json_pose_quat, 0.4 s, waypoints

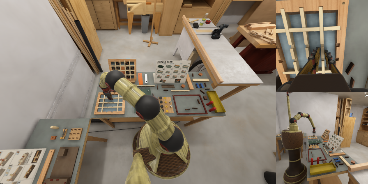R 591 390 888, 0 0 -100, 98 -20 0, 18. Base. Camera 45 184 1887, 48 -11 -87, -22 -98 1
{"arm": {"position": [0.591, 0.390, 0.888], "rotation": [0.002, -0.774, -0.633, -0.001], "gripper": 0.018}, "base": [0.000, 0.000, 0.000]}

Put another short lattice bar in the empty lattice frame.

{"arm": {"position": [0.592, 0.389, 0.903]}}
